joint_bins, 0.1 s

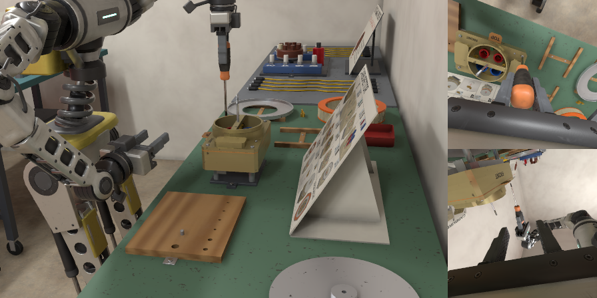R joints 62 75 -126 113 -150 -60 8, 267 -158 151, 25 96 15, -97 25 -1, 48. L joints 127 33 -116 115 -63 76 77, 371 112 282, 0 0 -100, -11 99 0, 29. Torso joints 471. Base. Camera 694 -1163 529, -24 90 -36, 97 24 -4

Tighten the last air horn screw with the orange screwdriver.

128 128 128 128 128 128 128 112 132 126 123 128 131 124 171 32 128 128 128 128
